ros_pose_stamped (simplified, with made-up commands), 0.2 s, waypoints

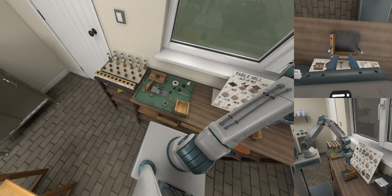R 404 -442 153, 0 0 -100, -9 100 0, 34. Base. Camera -14 173 755, 47 18 -87, 35 -94 0
pose: {position: {x: 0.4039, y: -0.4421, z: 0.1533}, orientation: {x: 0.045, y: -0.999, z: 0.001, w: 0.001}}
gripper: {position: 0.0343}
base: {forward: 0.0000, left: 0.0000, turn_left: 0.000}

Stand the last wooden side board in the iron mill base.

pose: {position: {x: 0.4080, y: -0.4216, z: 0.1531}, orientation: {x: 0.076, y: -0.997, z: -0.003, w: 0.003}}
